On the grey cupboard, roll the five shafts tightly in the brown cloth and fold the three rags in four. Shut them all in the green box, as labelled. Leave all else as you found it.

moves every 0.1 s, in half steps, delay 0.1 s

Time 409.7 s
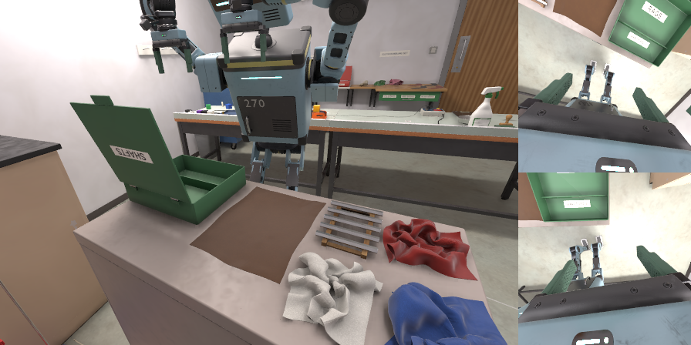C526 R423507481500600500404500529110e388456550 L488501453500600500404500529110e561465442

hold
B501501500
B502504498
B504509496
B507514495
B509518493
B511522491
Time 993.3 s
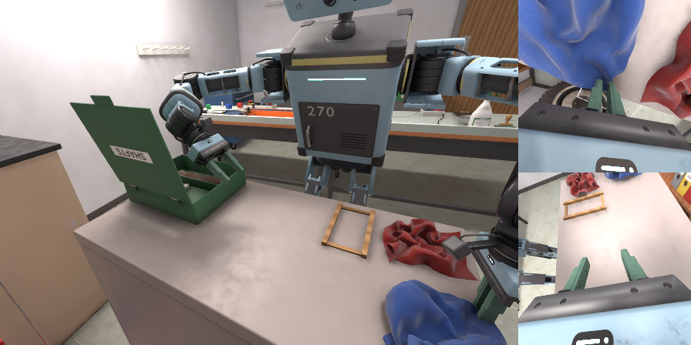C526 R479572396568564463452500412057e429521490 L593603315499600500533501594010e652520355

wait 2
L500504500501500498500
L499500502
L499496502
L499492502
L497490501
L497490501
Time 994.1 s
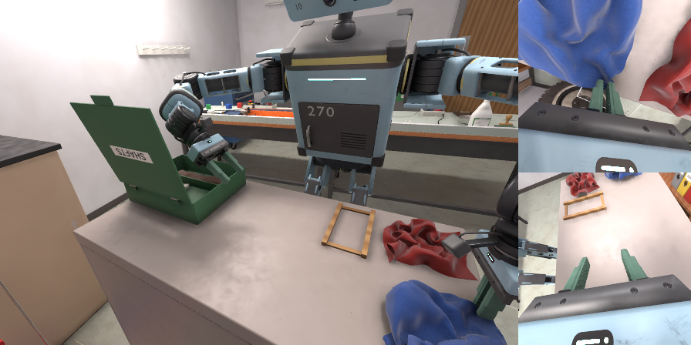C526 R479572396568564463452500412057e429521490 L592601315500600500533500594006e652519355

L496486500
L496484500
L496484500
L498486499
L498492499
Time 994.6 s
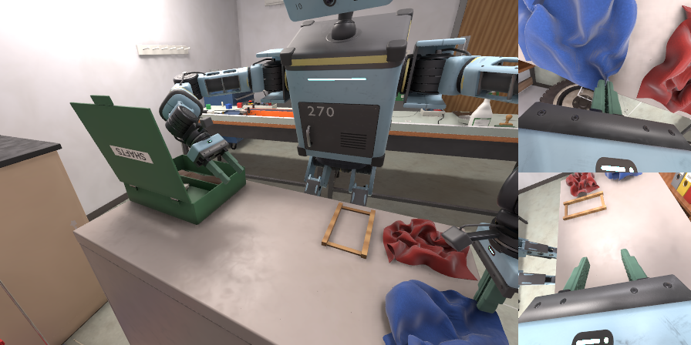C526 R479572396568564463452500412057e429521490 L591597315500600500533500594003e652518355

hold
hold
hold
L491484499498500499500
L481468497497498501500
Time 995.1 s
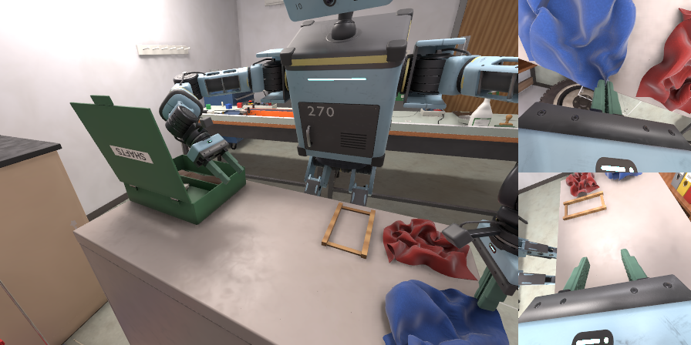C526 R479572396568564463452500412057e429521490 L591595315500600500533500594003e652517355

L477462495496496502500
L479464496496496502500
L479462496494496501500
L478462498496494502500e494480498
L478454498495492504500e496476500
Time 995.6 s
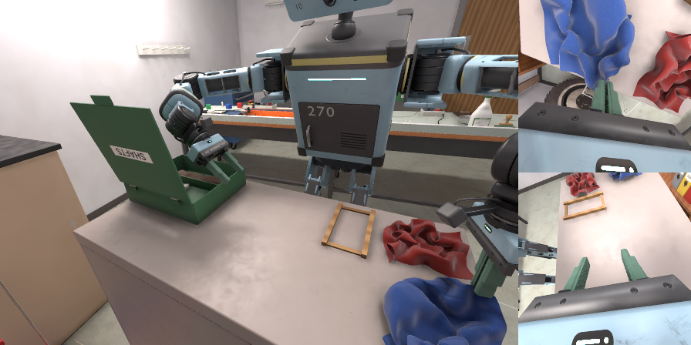C526 R479572396568564463452500412057e429521490 L585586314499600496529504595003e650514354

L479444496494488506500e497474501
L481440497494486506500
L481442500494486506500
L479442499494486506500
L479442499494484506500
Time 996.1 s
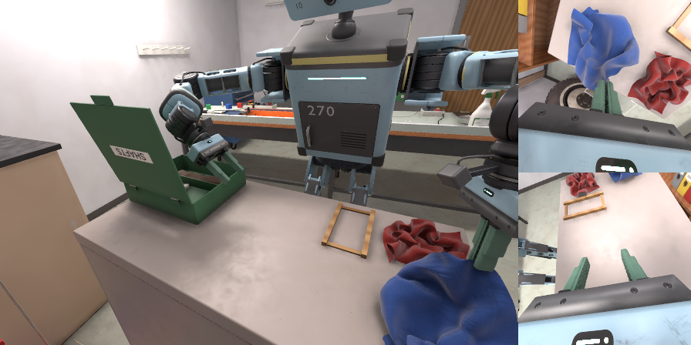C526 R479572396568564463452500412057e429520490 L579569313494599489516512598003e650507355

L479442499495484504500
L479442499495486504500
L482444503495484504500e494472501
L486448508497484505500e498472503
L488452511497482505500
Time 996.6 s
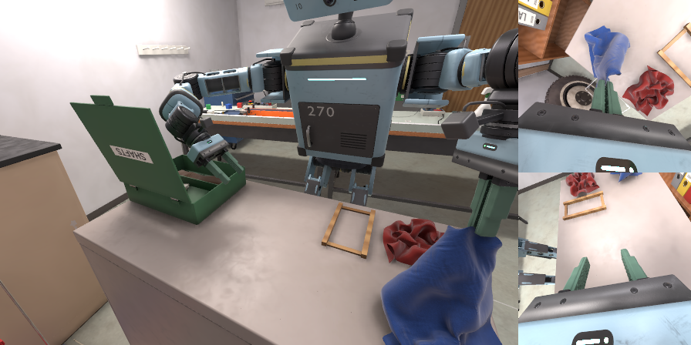C526 R479572396568564464452500412057e429521490 L574554314492598484500516599003e648500355

L487450509497482505500
L487454509498482506500
L486450510498482506500
L486450510498484506500
L486450510498484506500
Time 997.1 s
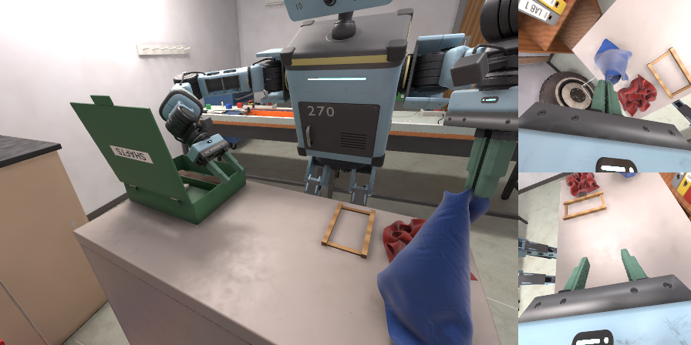C526 R479572396568564463452500412057e429521490 L570540316489597480483518597003e647495356

L487450509498482506500e492476505
L486454510497482505500e490472505
L480466516500480504500
L474476522502480504500
L472480522504478505500
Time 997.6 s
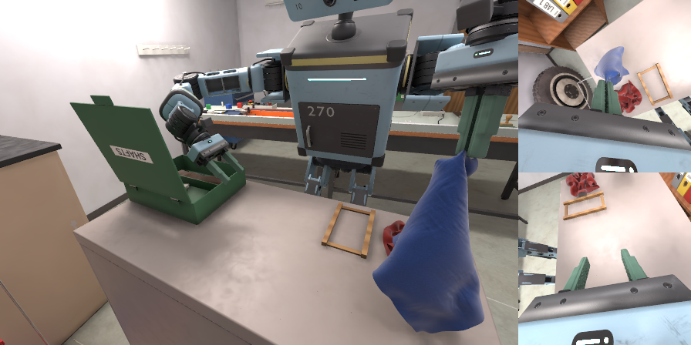C526 R479572396568564463452500412057e429521490 L566529320488597477466518592003e644490357

L472482522503478507500
L471482524501478506500
L471482524502478504500
L471482524504478505500
L472482522503480507500
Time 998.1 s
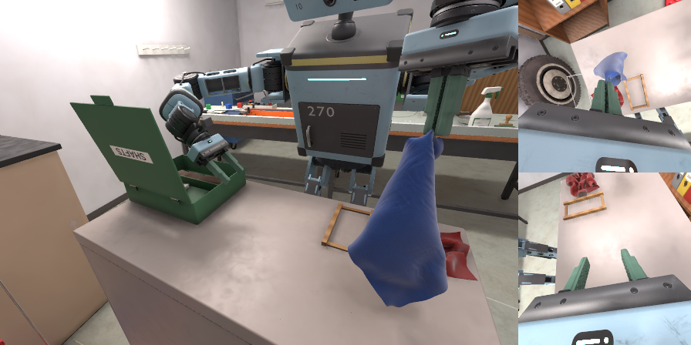C526 R479572396568564463452500412057e429521490 L558524326488597477447513583003e638486356

L473480523503478507500e478478505
L472482525502478504500
L469488530502478504500
L466496535503478507500
L465498540503478507500
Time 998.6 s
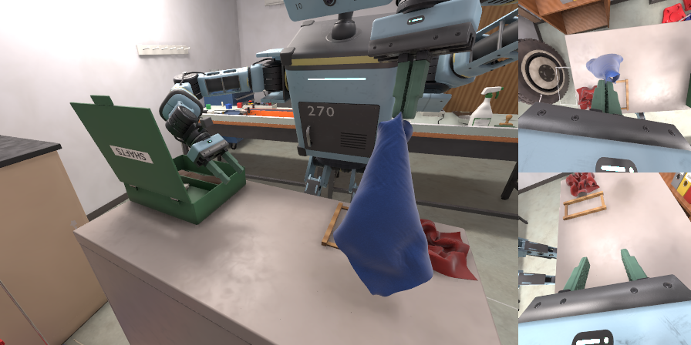C526 R479572396568564463452500412057e429521490 L550520333488597477430508571003e631482357

L467500541504480505500
L465500540502480504500
L465500540501478506500e469482509
L465498540503478507500
L465498540504478505500
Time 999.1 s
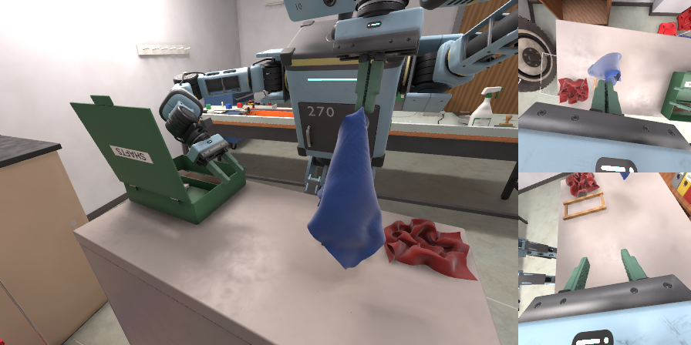C526 R479572396568564464452500412057e429521490 L539520346488597477415502553003e622478359

L465498540504478505500
L465500540503478507500
L470500536501482506500
L477502533502484504500
L480502532502484504500
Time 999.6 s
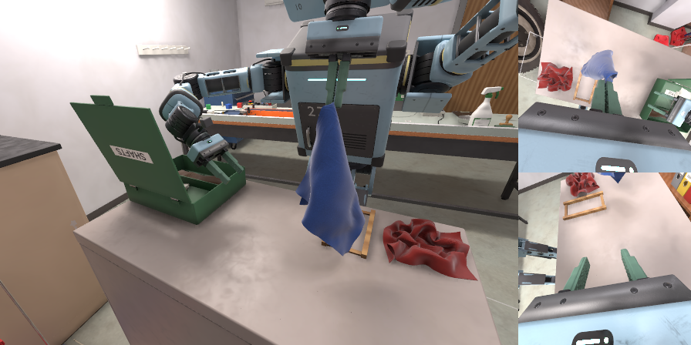C526 R479572396568564463452500412057e429521490 L531520356488597477407497536003e613475361

L480502528502486504500
L487502518501492503500e486490508
hold
L502500501500500500500
hold
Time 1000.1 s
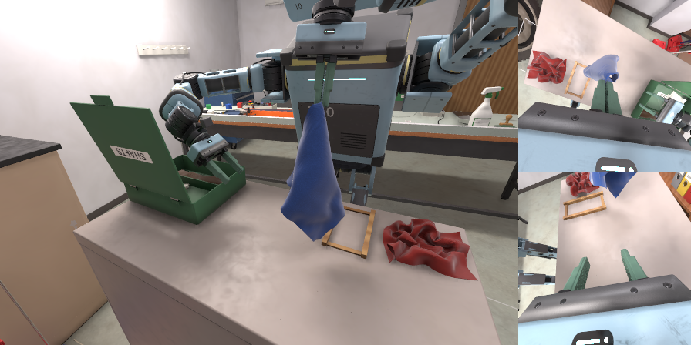C526 R479572396568564463452500412057e429521490 L528520360488597477404495529003e610473362

hold
L490500512502494501500
L481500526501486503500
L478500531501484503500
L478502531502484504500
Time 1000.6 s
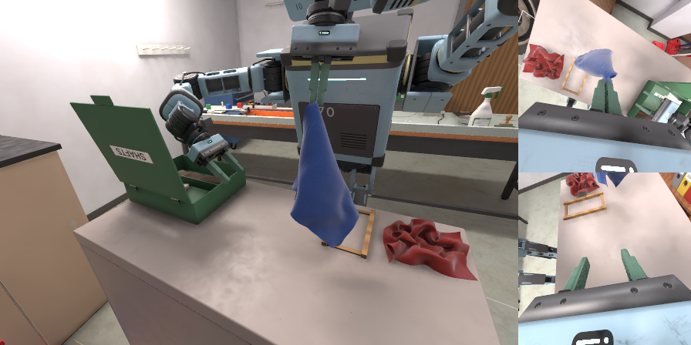C526 R479572396568564463452500412057e429521490 L525520364488597477403493521003e606472364

L478502531502484504500
L479502529502484504500
L486502522502490504500
L493502512501494503500
L496500507
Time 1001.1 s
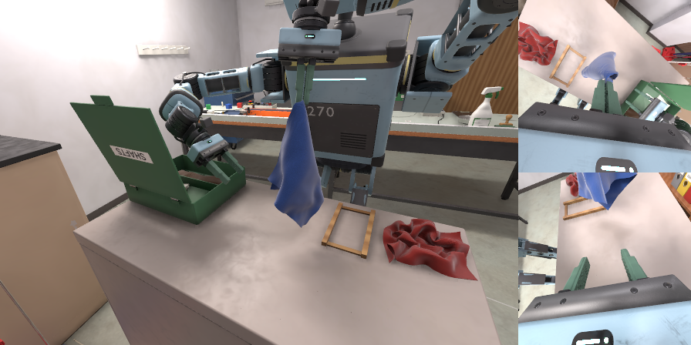C526 R479572396568564463452500412057e429521490 L520521371488597477401490510003e602471366

L496500507500496500500
L495502508502494501500
L495502508
L495502508500496500500
L496500507500496500500
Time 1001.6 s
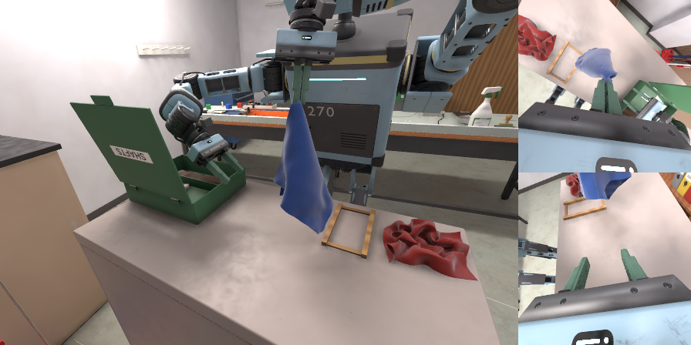C526 R479572396568564463452500412057e429521490 L519521373488597477401489506003e599471367

L498500503
hold
L500500500
hold
hold
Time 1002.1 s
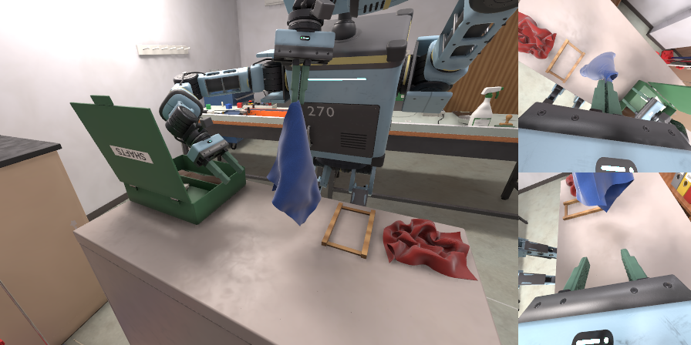C526 R479572396568564463452500412057e429521490 L518521374488597477401489505003e599471367

hold
hold
hold
hold
hold
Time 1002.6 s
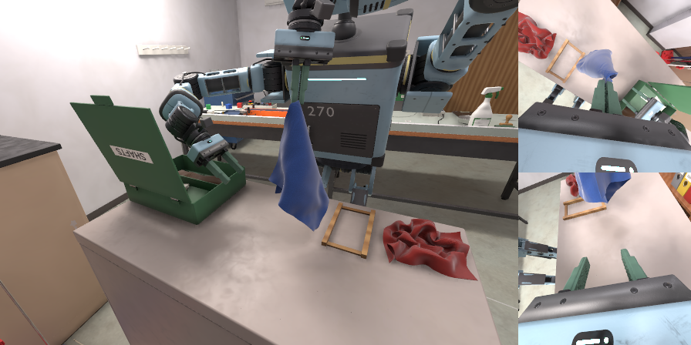C526 R479572396568564463452500412057e429521490 L518521374488597477401489505003e599471367

hold
hold
hold
hold
hold
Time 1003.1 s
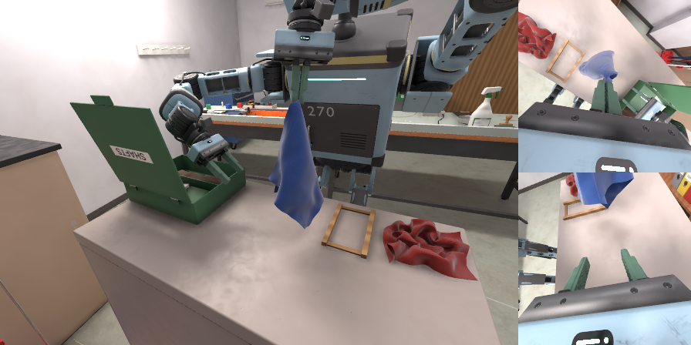C526 R479572396568564463452500412057e429521490 L518521374488597477401489505003e599471367

hold
hold
hold
hold
hold
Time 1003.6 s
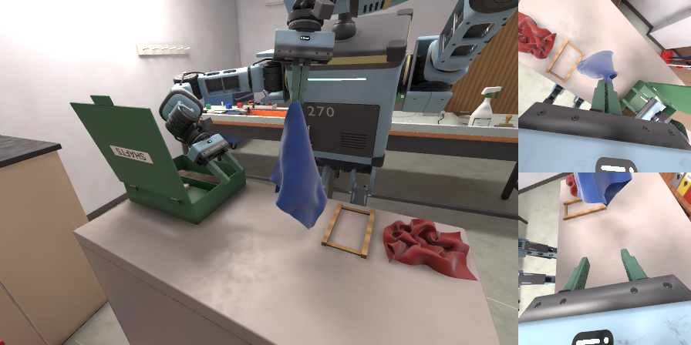C526 R479572396568564463452500412057e429521490 L518521374488597477401489505003e599471367

hold
hold
hold
hold
hold
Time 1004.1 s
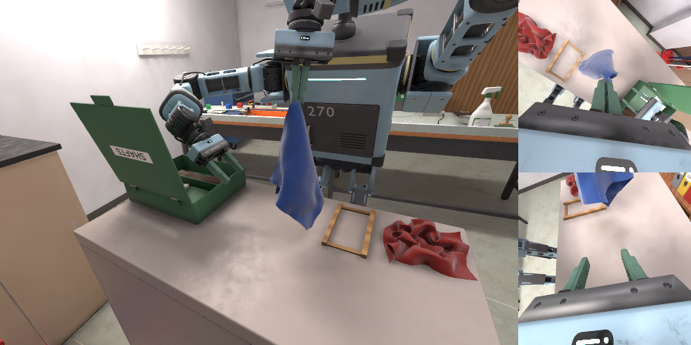C526 R479572396568564463452500412057e429521490 L518521374488597477401489505003e599471367

hold
hold
hold
hold
hold
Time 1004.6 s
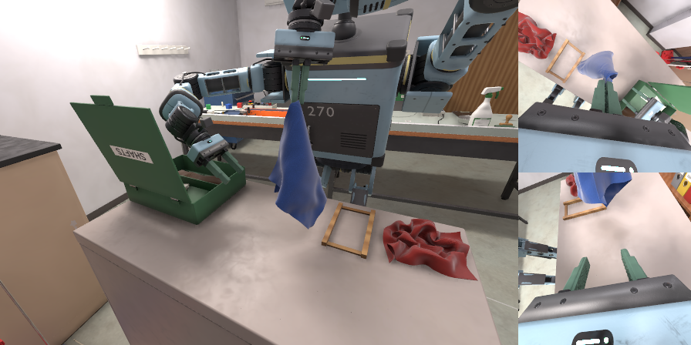C526 R479572396568564463452500412057e429521490 L518521374488597477401489505003e599471367

R519492488500508500494
R540486478500516500489
R549482474500518500500
R547482475500518500496
R547482475499518502500
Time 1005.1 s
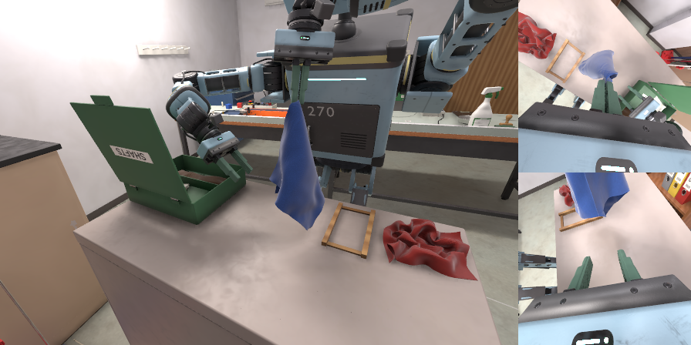C526 R489568390562564455441500419042e429519486 L518521374488597477401489505003e599471367

R545484477500518500497e503472469
R535488477500514500500
R526496478500510500497
R520500480500508500500
R518498478500510500500
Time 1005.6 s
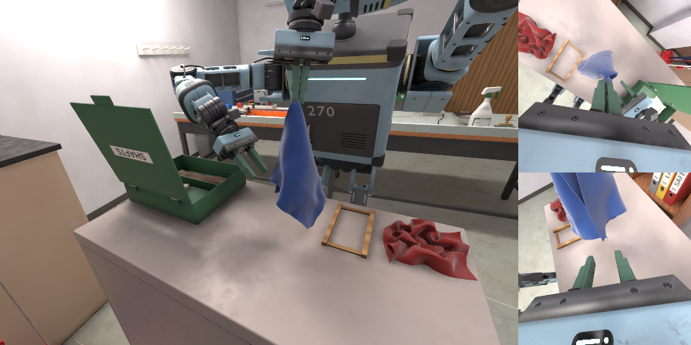C526 R498566384556564448432500427036e430514478 L518521374489597477401489505003e599471367

R520500480500510500500
R520500480500508500496 L500500500
R516498482
R514500485
R512500489e505494482
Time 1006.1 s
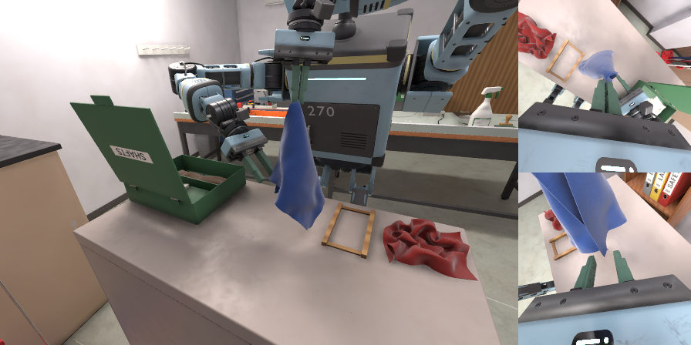C526 R503566379553564445428500431032e432512471 L518521374488597477401489505003e599471367

R512500489500500500496e505492482 Le502494504
R510500488e506494483
R512500489
R507502493
hold
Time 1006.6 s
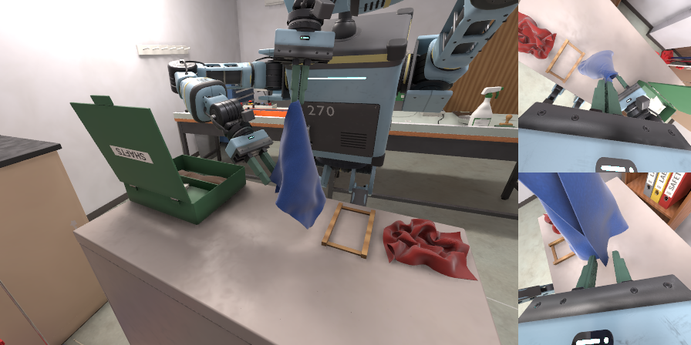C526 R506566376553564445428500431028e433510467 L518521373489597477401489505003e599470368

hold
R500498500500500500493
hold
R500500500
hold
R500500500500500500493
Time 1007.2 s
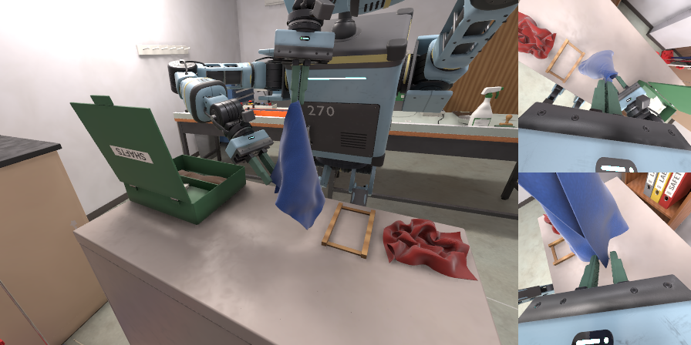C526 R506566376553564445428500431021e433510467 L518521374488597477401489505003e599470368

hold
R500500500500500500494
hold
hold
hold
R500500500500500500495
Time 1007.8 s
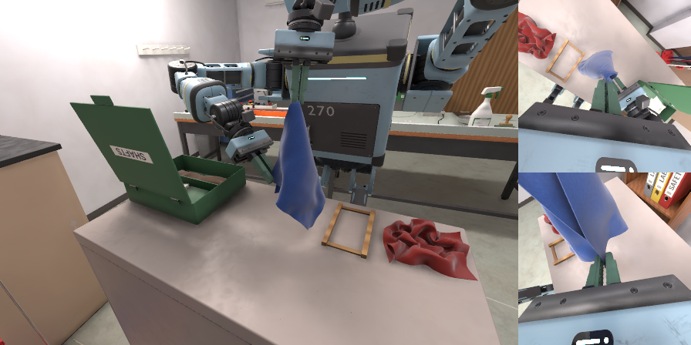C526 R506566376553564445428500431007e433510467 L518521374488597477401489505003e599470368

hold
hold
hold
hold
hold
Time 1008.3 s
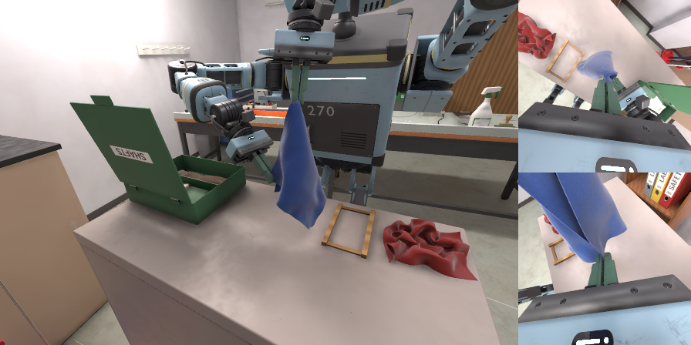C526 R506566376553564445428500431002e433510467 L518521374488597477401489505003e599470368

hold
R497498505501500503500 L502500501500506500500
R494496510502498504500 L506500502500512500500
R491496511504498505500 L508500503499518497500
R491496514506498506500 L508500503500520496500
R490494515506496509500 L508502503500520496500
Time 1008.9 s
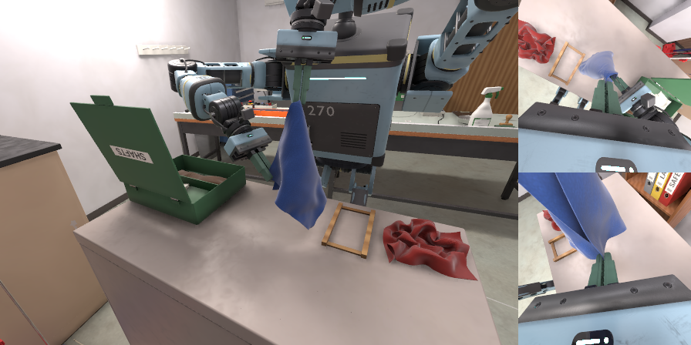C526 R504565379551568447429499430002e433509469 L520521374487597479402491517003e601471366

R489492514506496509500 L510502504499522497500
R489490514506496509500 L510502504499524497500
R489492517506496509500 L510502504500526496500
R488490519508496510500 L511502505500528496500
R487490518508496510500 L511504505500528496500
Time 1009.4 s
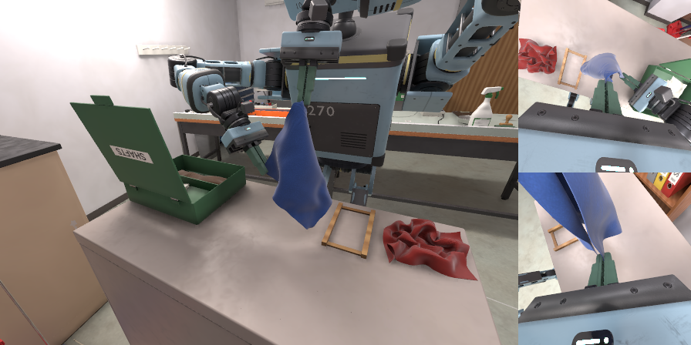C526 R501563383547574453431498427002e433506470 L522522375486597481407494537003e603472365

R487490518508496510500 L511504505502530494500
R486488519508496510500 L510504504502530494500
R487486520510496511500 L510506504500530496500
R487486520509496513500 L511506505500532496500e511510493
R487486520509494513500e502476504 L511506505500534496500e512504496
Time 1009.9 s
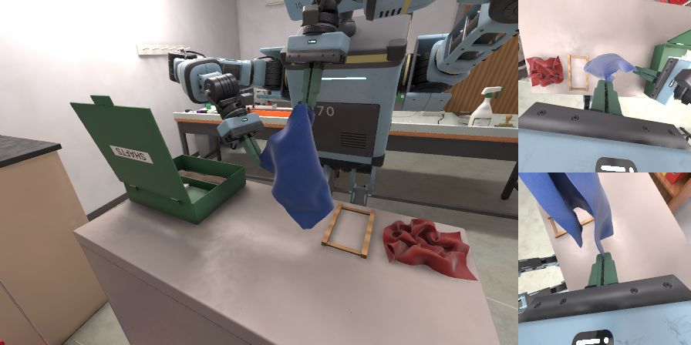C526 R497559388541582461434497425002e432502472 L525523376486598486422498562003e606476362

R487484520510494511500 L510506506500534496500e509508494
R488482519510496511500 L509506508500532496500
R487484520509496513500 L510510506502532494500
R487482520509494513500 L510510506502534494500
R490482520510494511500 L507510507499536494500
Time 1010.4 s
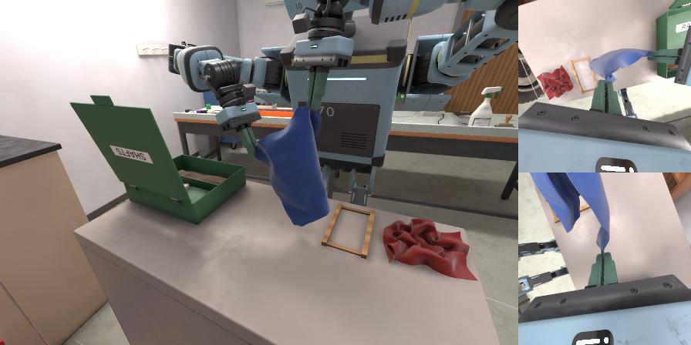C526 R493554394532590471439496421002e433496474 L528525378487599492448500586003e608479360

R490482520510496511500 L507512507499534494500
R490480520509496513500 L507512507502534494500
R490480520509494513500 L507510507502534494500
R491480518509494513500 L506512509500534496500e501504498
R491480518510496511500 L505512508500532496500e498504499
